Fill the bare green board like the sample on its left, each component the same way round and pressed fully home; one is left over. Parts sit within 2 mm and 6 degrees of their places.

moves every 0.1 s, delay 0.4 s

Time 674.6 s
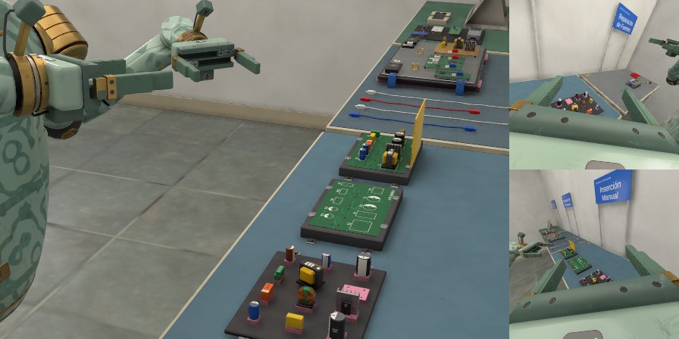C524 R467561459581506558558489420110e402608379 L489589559547507412412499453110e402622591

hold
B499502501
B498507504
L500500501 B496514508
B494521512
B492527516
R499499502 B490532518
R499499501 B489536520
B489539522
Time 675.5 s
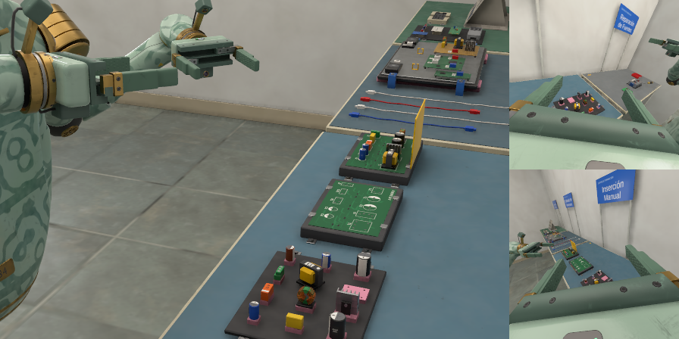C524 R468561464580506559560490421110e404608382 L489589564549507413413499451110e402622595

B488540523
B488540523
B488539522
B489536521
B490532518
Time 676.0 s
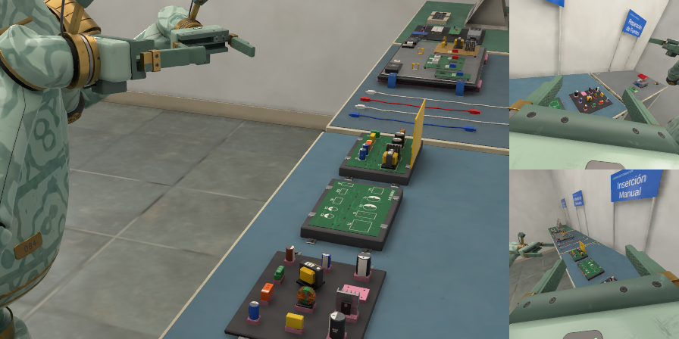C524 R474561491576506565566489425110e416608402 L487589591555507417417499445110e399622614

B492527515
B494521512
B496514508
B498507504
hold
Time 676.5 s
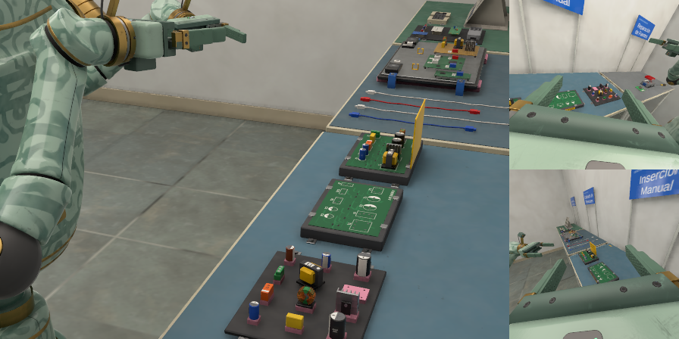C524 R478561518570507571571489430110e427608426 L484589620561507421421499439110e393622636

hold
hold
hold
R499493499
R498486496
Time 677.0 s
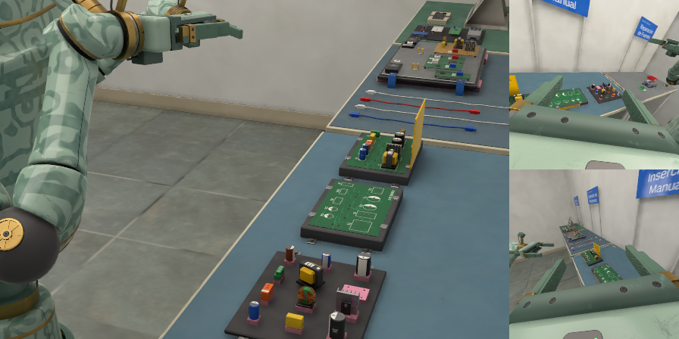C524 R479561525569506572572489432110e430608434 L482589627563507422422499437110e391622643

R497475492
R497468491
R497472492e507476494
R498481494
R499490498
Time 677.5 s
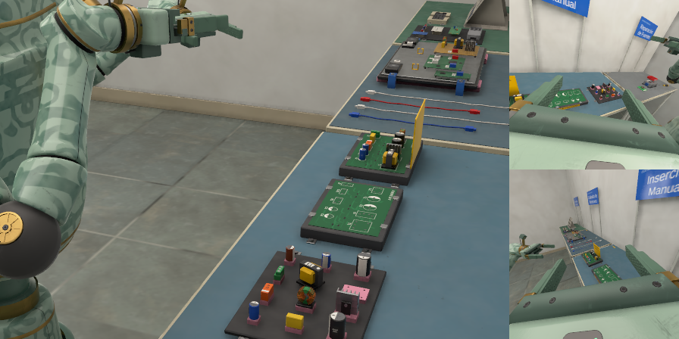C524 R478557524569507572573490432110e431605433 L482589627563507422422499437110e391622643

hold
hold
hold
R499502499e498498496 L500501500
R500506499e496493486 L500506500e499504500
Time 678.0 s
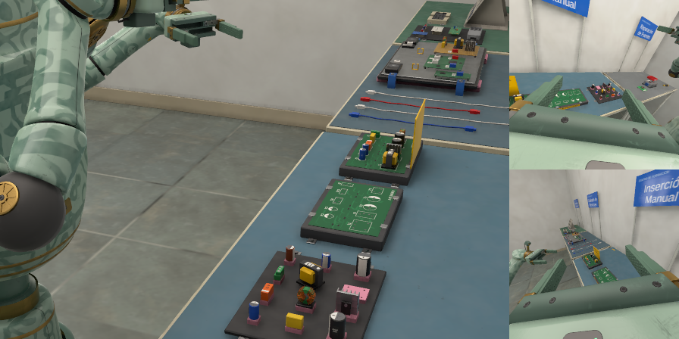C524 R477547521569507572572489432110e434594430 L482589627563507422422499437110e391622643

R501513499e496492481 L500513499e499510500
R501520499e497497481 L500519499e499516499
R501525499e497502483 L501524500e499520497
R501526499e497506485 L501527500e499520496
R500524500e500508489 L500524500500500501500e499519497
R499521500501500501500e503508492 L499521500e500519498
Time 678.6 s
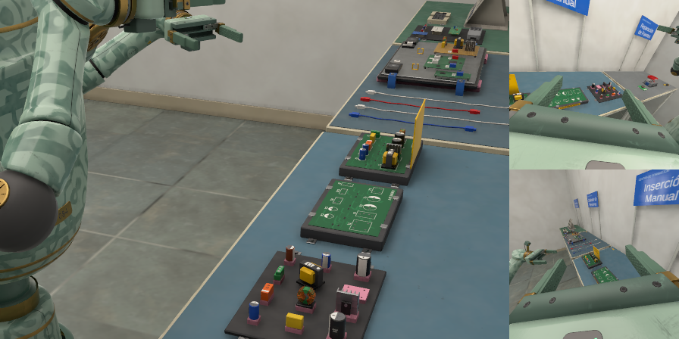C524 R477550521569507572572489432110e433592425 L482592627563507422422499437110e391624643

R500521500e503509493 L500522500e501520497
R500520500500500500500e504509494 L500520500e501519497
R500520500e504510494 L500520500e500518497
R499521500e504510494 L499520499e500518497
R499520500e504510494 L499521500e501519496
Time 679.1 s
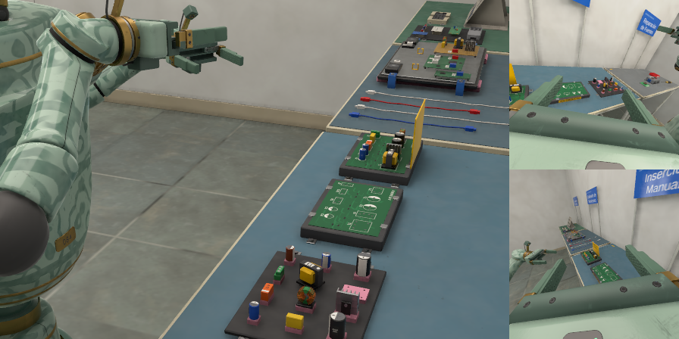C524 R478563521569507572572490432110e433596418 L483605626563508422422499437110e390635641

R500519500e504509495 L500520500e501518496
R499517500e504507495 L500518500e501517497
R498518500e504505495 L499517500500500499500e501517497
R498516500e504502495 L498515500e501518497
R498509501e502497496 L499510500e502514498
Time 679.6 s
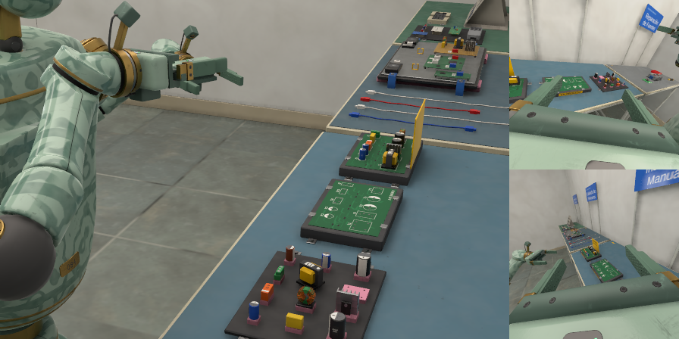C524 R478575521569507572572490432110e435601415 L483617626563508422422499437110e390645639

R498502501500500499500e499492497 L499504500e501506499
hold
hold
L500500500
hold
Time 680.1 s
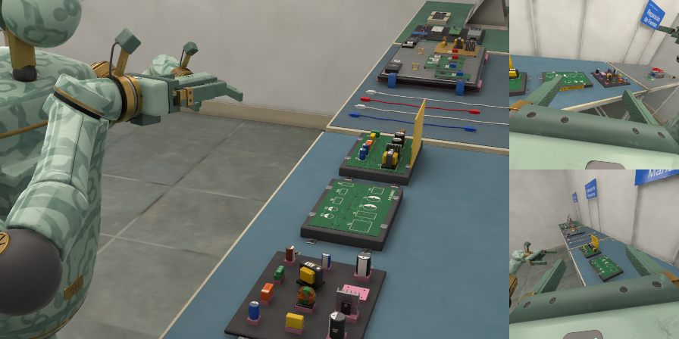C524 R478583521569507572572490432110e437603412 L483626626563507423422499437110e391654637

hold
L501500501499500500500
L506498503498499500500
L513496506496499499500
L519494510494498499500
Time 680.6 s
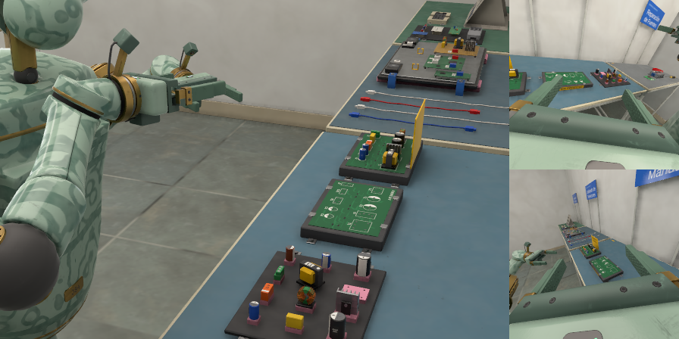C524 R477583521569506572572489432110e436602412 L482626626563507422422499437110e391654637

L526492513492497500500
L532491512490497500500
L538493506488500500500
L539497496489503499500
L539500486491505499500
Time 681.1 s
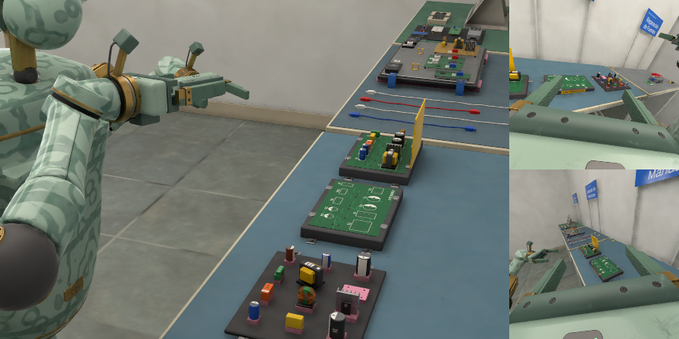C524 R477583521569506572572489432110e436602412 L487624629564502423423496436110e395655639

L540500479492507499500
L542498474492508500500
L542497468493509500500e545504500
L537498460496510499500e545504497
L531498451499512498500e544502495
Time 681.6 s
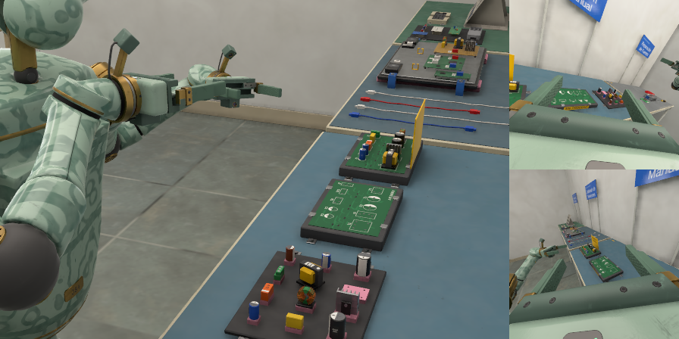C524 R477583521569506572572489432110e436602412 L507621629562487422421485440110e413657644

L525497444502514497500e544499494
L522495441503515496500e544495494
L518494440505515496500e544491494
L514494441507514495500
L510495443509514495500
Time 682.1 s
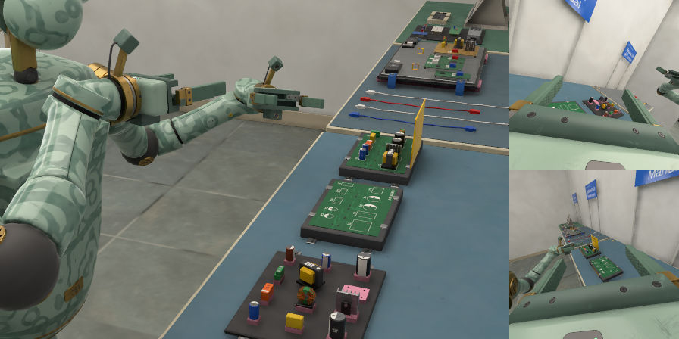C524 R477583521569506572572489432110e436602412 L527620610546479414411481458110e436659644

L508498446509513496500
L508504448509511498500
L507512446507510502500e531488486
L505517444507510504500e530489483
L503519445508510504500e530489480
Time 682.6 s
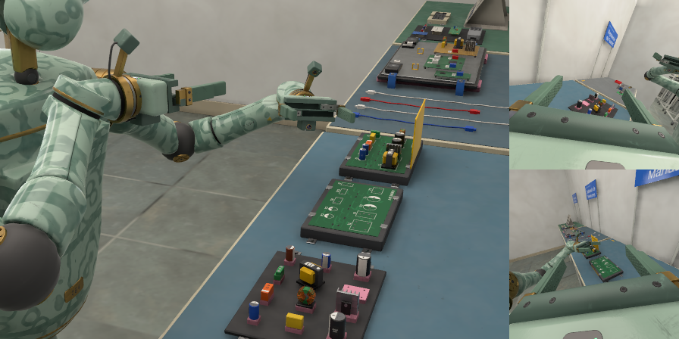C524 R477583521569506572572489432110e436602412 L536617579519486403402491482110e459653640

L500519446510510503500e529487480
L498520448511509502500e528485480
L497520452513509501500e526482481
L496520458514508500500e525479482
L496520464515507499500e522477484
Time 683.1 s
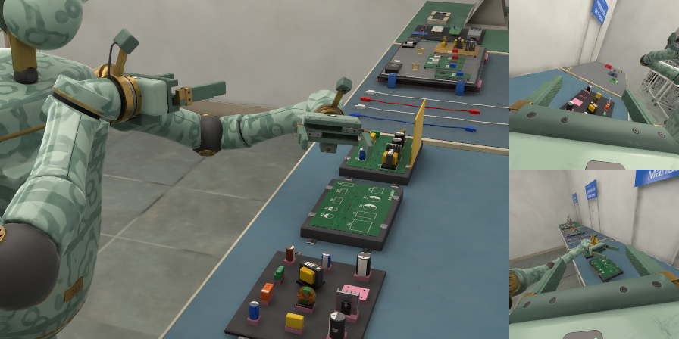C524 R477583521569506572572489432110e436602412 L539624551499500400401490501110e476647631

L497521470515505498500e520476485
L499520476516504497500e517475486
L501519482516503496500e515474487
L504518488516502495500e513474489
L506517495515501495500e512474490
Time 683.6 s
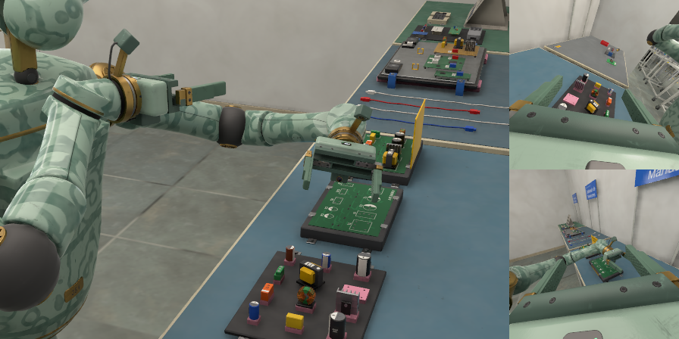C524 R477583521569506572572489432110e436602412 L538634527483522404402486514110e490637621

L508515499515501495500e509475491
L509513503514500495500e507476492
L510511506513499495500e505478494
L511509508512499494500e504479496
L511507509510499495500e503481496
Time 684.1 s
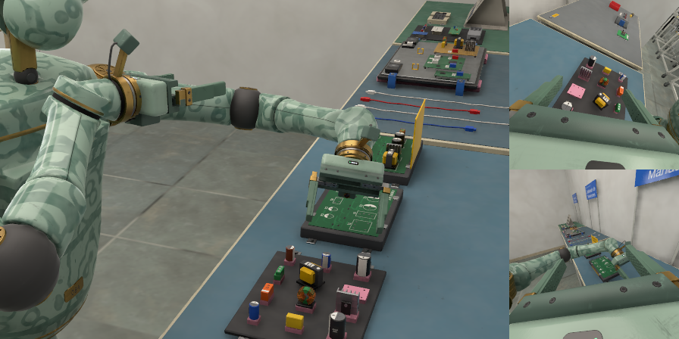C524 R477583521569506572572490432110e436602412 L540645518481549415402489515110e497624614

L511505510509498496500e502484497
L510503510508498496500e501486498
L508503509507499497500e501488497
L506501507505499497500e501490498
L504500505503499498500
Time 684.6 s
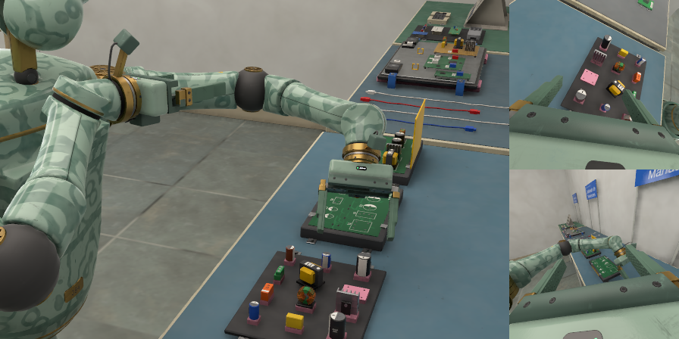C524 R477583521569506572572490432110e436602412 L545651521488569428401495512110e500612611

L502500503502499499500
hold
hold
hold
hold
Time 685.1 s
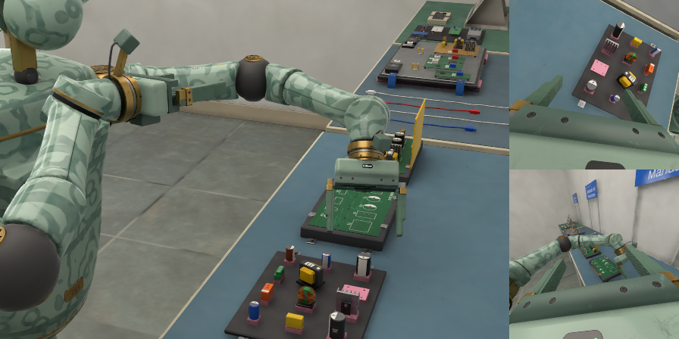C524 R477583521569506572572489432110e436602412 L550652525494576436400500510110e501607610

hold
L499499500
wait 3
L499502499500500500460
L499506498500500500460
L499510496500500500460
L500512495500500499471
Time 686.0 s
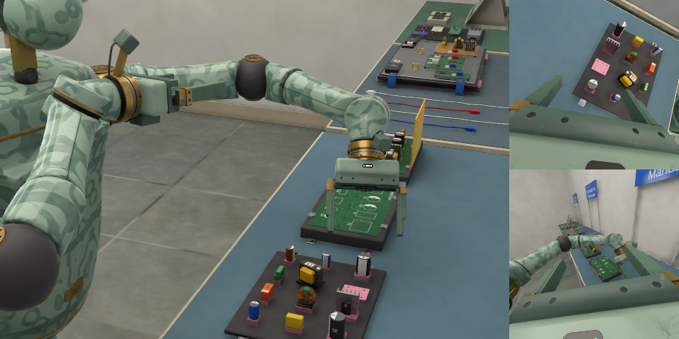C524 R477583521569506572572489432110e436602412 L550652525494577436400500509110e501607610

L499513494
L499514494
L499515494
L499515495
L499512496
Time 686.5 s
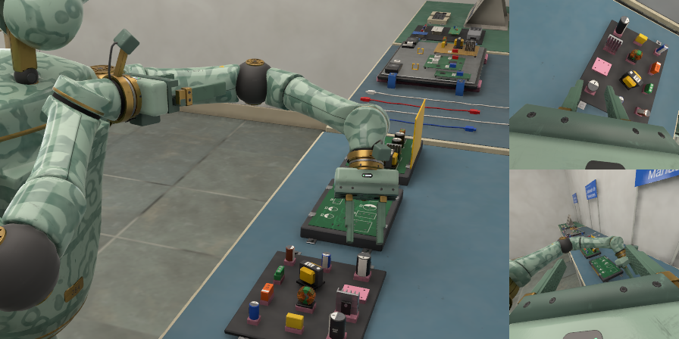C524 R477583521569506572572489432110e436602412 L550657524494577437400500509041e501608609

L499508497
L499504498
L499501499500500500460
hold
hold
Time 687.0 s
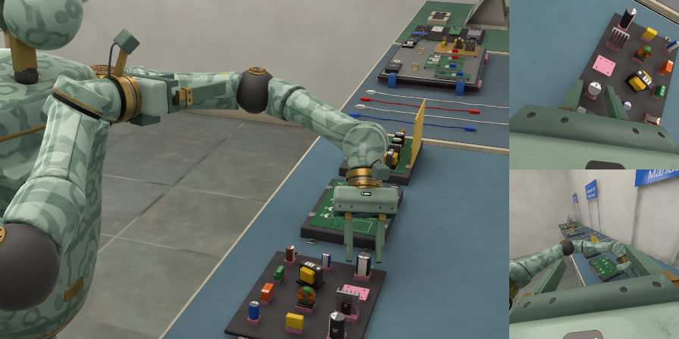C524 R477583521569506572572489432110e436602412 L550665521494577436400500509041e502612607

hold
L500498500
L500493500
L500486501500498500500
L503478508500490500500
L506474515500480500500
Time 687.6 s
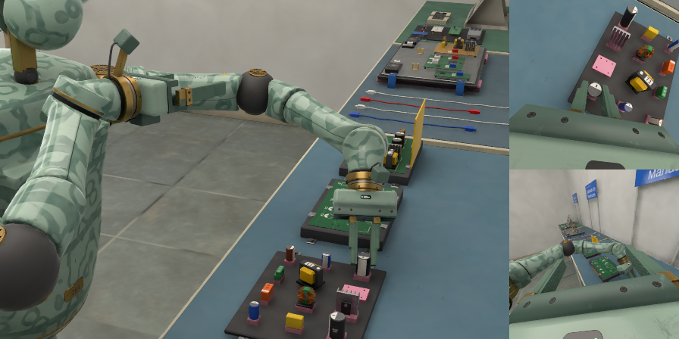C524 R477583521569506572572489432110e436602412 L549665520494577437400500509023e502613606

L509479522500471500500
L510487526500466500500
L511494528499464500500e487485525
L511497529499464500500
L510499529500464500500
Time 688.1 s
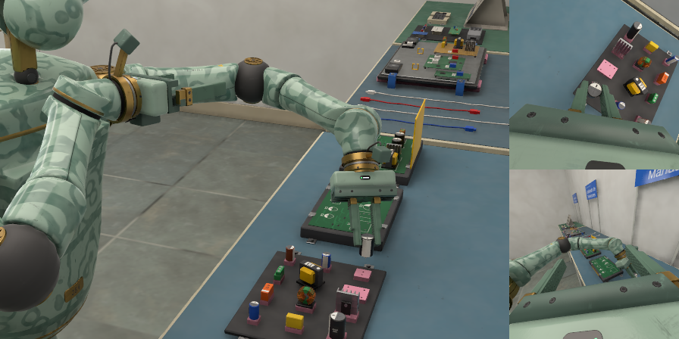C524 R477583521569506572572489432110e436602412 L551656525508577437401500489023e500608612

L509500530500463501500
L510500531500463500500
L509500531500463500500
L508500532500463500500
L508499533501462500500
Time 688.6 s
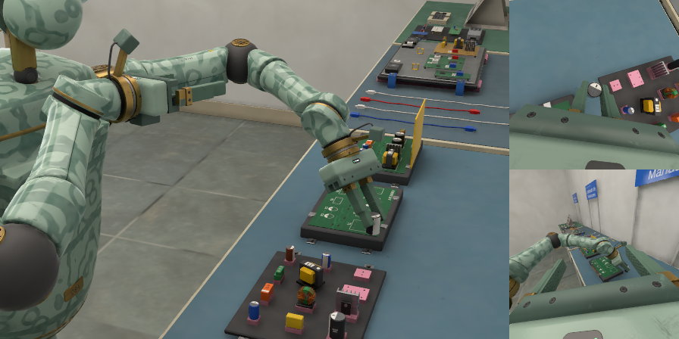C524 R477583521569506572572489432110e436602412 L557654540545577454428500430023e494602624

L507499533501462500500e507490486
L506500532500463500500
L505500532500463500500
L504500533501462501500
L503500533501462501500
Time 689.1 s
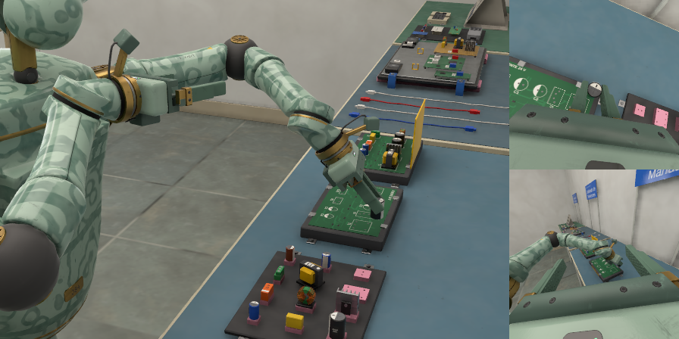C524 R477583521569506572572489432110e436602412 L562654557564577492488500401023e493600625

L502500531500463501500
L501500531500463500500
L500500531501462500500
L500501530501463501500
L499502528500464501500
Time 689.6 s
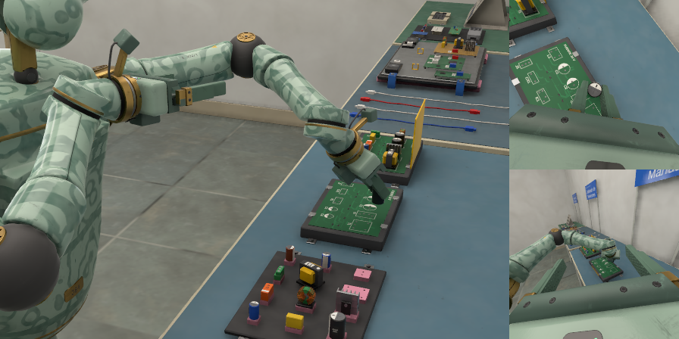C524 R477583521569506572572489432110e436602412 L565654574555577533552499415023e497596616

L499505526500466500500
L499507522500471500500
L499511514500481500500
L499512507500491500500
L499507502500497499500
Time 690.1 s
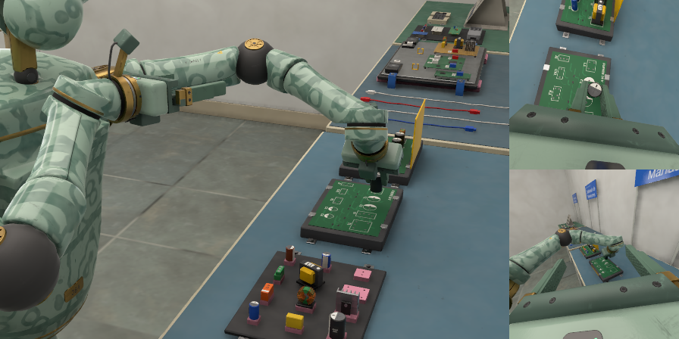C524 R477583521569506572572489432110e436602412 L566655590521577560594500466023e501597605

hold
L500499500500500500500
hold
hold
L499501500
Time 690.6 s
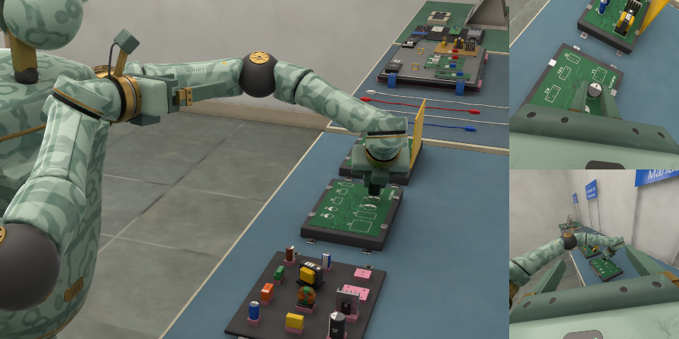C524 R477583521569506572572489432110e436602412 L566660595506577563600499491023e503602599

L499503501
L500505501499499500500
L500506500
L499508500500500500500
L499510500
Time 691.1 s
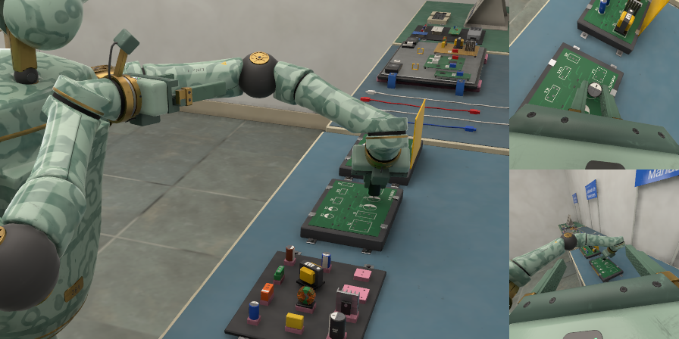C524 R477583521569506572572489432110e436602412 L566661595506577563600500491023e503602598

L499512500
L499513500
L499514500
hold
L499510501
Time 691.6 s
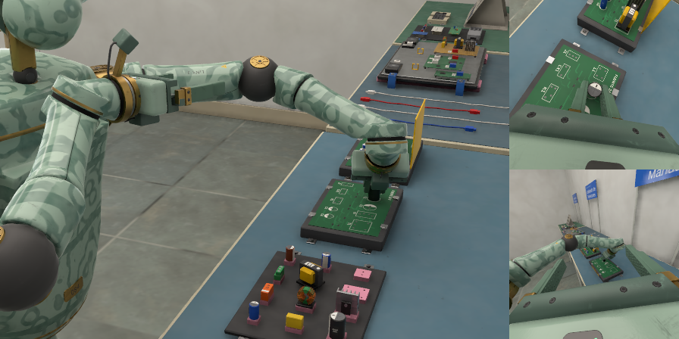C524 R477583521569506572572489432110e436602412 L566663595506577563600499491023e504604598

L499505501
L499501500
L499499500
L499498500
hold
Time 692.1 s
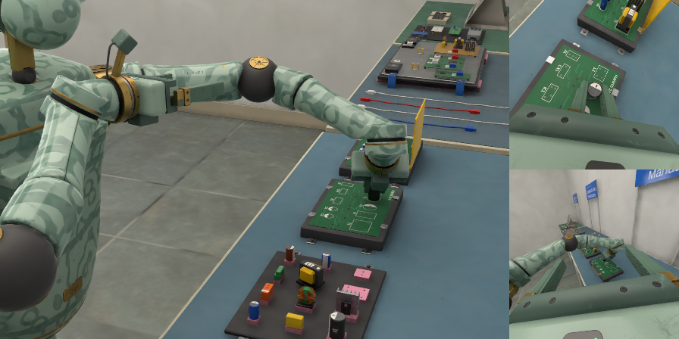C524 R477583521569506572572489432110e436602412 L566663595506577564600499491023e504604597

hold
L499498500500500500510
L499498500500500500508
hold
hold
L500497499
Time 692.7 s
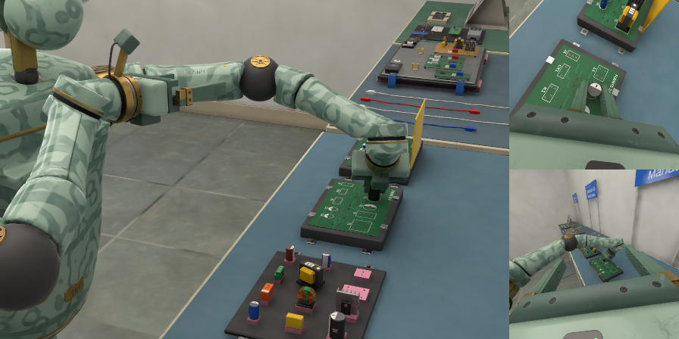C524 R477583521569506572572489432110e436602412 L566663595506577563600500491023e504603598

L500491497
L497486489500502500500
L494484477500506500500
L491485465500512500500
L487490456500516500500
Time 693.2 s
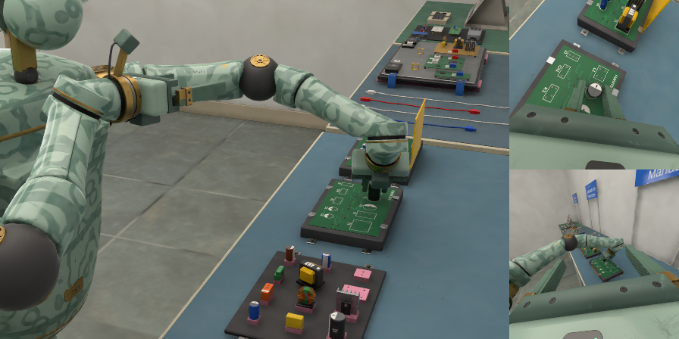C524 R477583521569506572572489432110e436602412 L566663595506577563600500491031e504603598

L486495452500519500510
L486498450500520500500
L485499449500520500500
L485499449500520500500
L485499449500520500500
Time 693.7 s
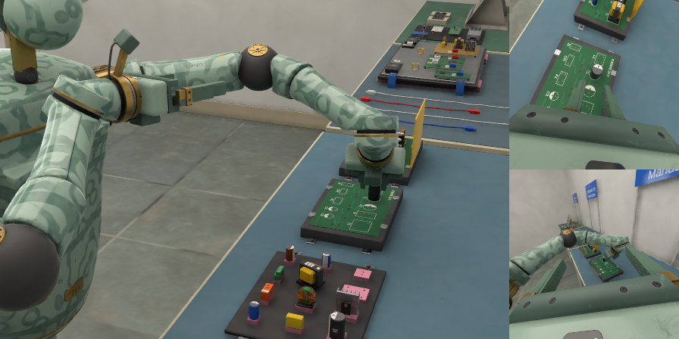C524 R477583521569506572572489432110e436602412 L562656581516577561597500476031e503597596

L485499449500520500500e500492476
L485499449500520500500e499491474
L484499449500520500500e498493476
L484499449500520500500
L484499448500520500500
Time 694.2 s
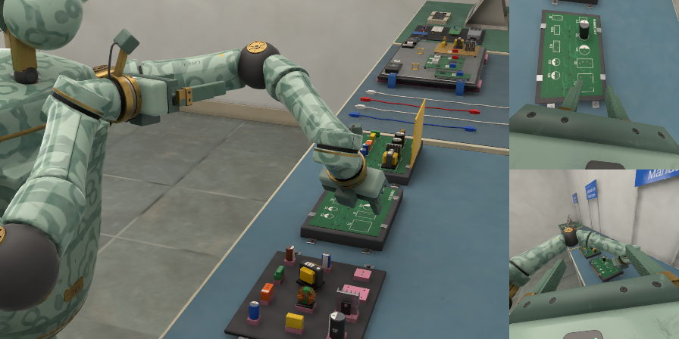C524 R477583521569506572572489432110e436602412 L554655554538577552581500442041e504594588

L484499448500520500500
L484499448500520500500
L484499448500520500500
L483499448499520500500
L483499448499521499500e492497474
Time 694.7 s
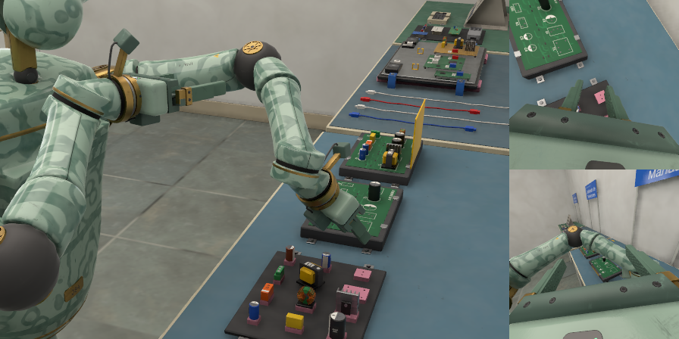C524 R477583521569506572572489432110e436602412 L546655526554576535554500416041e502591574

L483500448500521499500
L484501449500519500500
L486503453499518500500
L491505464499514500500
L496507479499508500500
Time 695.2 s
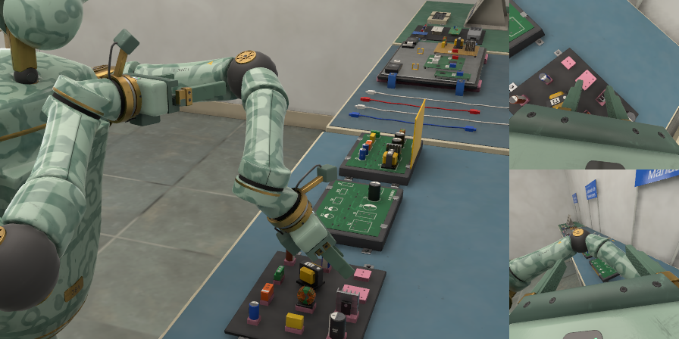C524 R477583521569506572572489432110e436602412 L537654498564576513520500402041e499592560

L500506491499504500500
hold
hold
hold
L500500500
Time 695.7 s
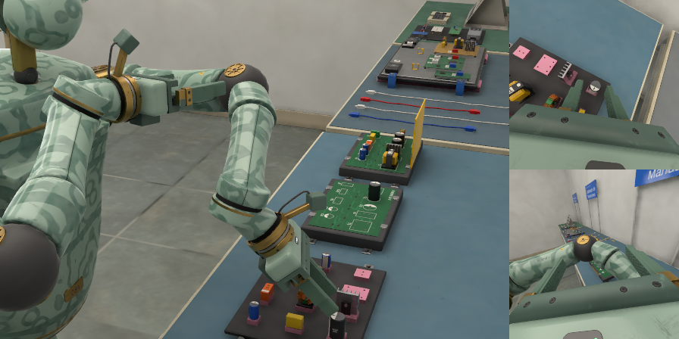C524 R477583521569506572572489432110e436602412 L531657477565576495492500400041e495595549

hold
hold
L501502501
L503507500
L506513500
L507517500
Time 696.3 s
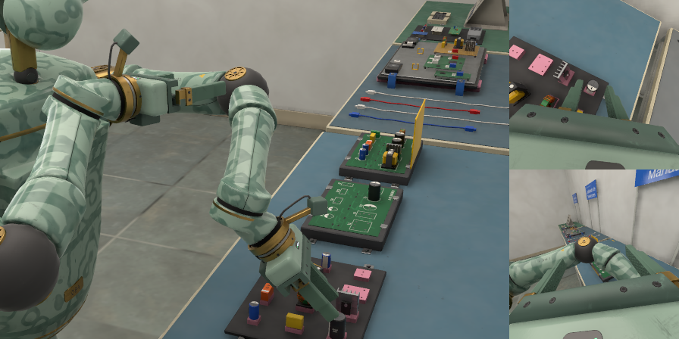C524 R477583521569506572572489432110e436602412 L531658476565576494491500400041e495596549

L506515500
L503510500
L501504500
L500500501500500500460
hold
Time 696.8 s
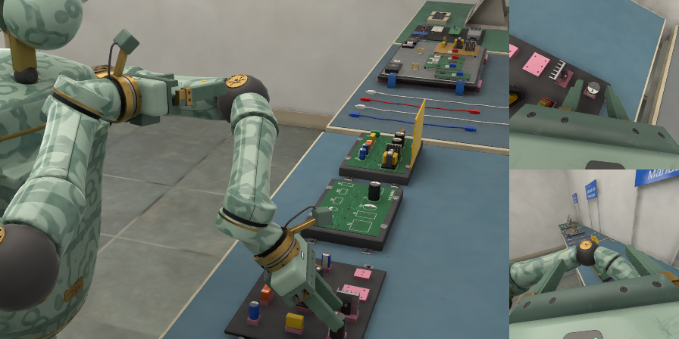C524 R477583521569506572572489432110e436602412 L533663476565576494491500400041e496600549

hold
L500500500
L500499500
L499493500
L500485501
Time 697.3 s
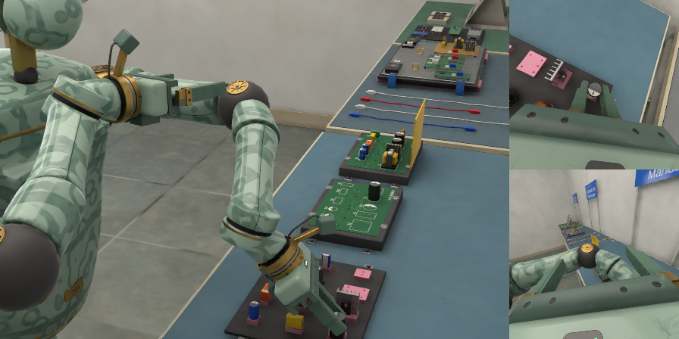C524 R477583521569506572572489432110e436602412 L534666476565576494491500400023e496602548

L502474507500503500500
L504467515500506500500
L507469528500512500500
L511477539500517500500
L513487545500519500500
L513495547500520500500
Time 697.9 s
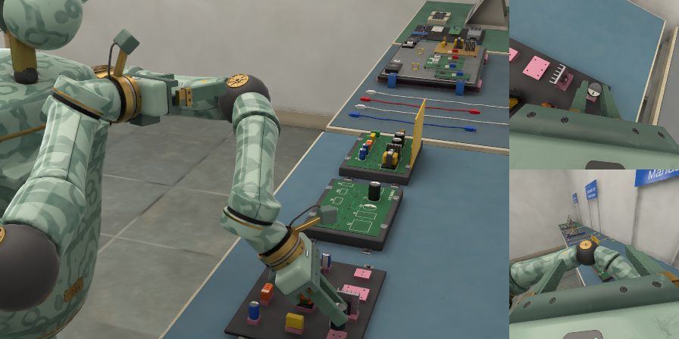C524 R477583521569506572572490432110e436602412 L535658478565576492488500401023e498596554

L513500548500521500500
L512502549500521500500
L512503549500521500500e490508563
L512502548500521500500
L512502548500520501500
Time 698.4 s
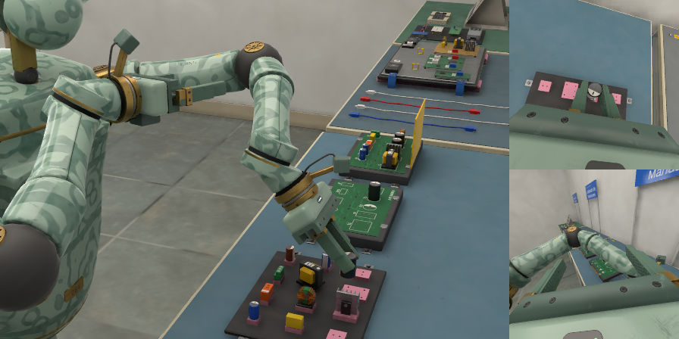C524 R477583521569506572572489432110e436602412 L541650497560575474461500408023e503592581

L512502548500520500500
L512502549500521500500
L511502549501521500500
L511503549501521500500
L511503549501522500500
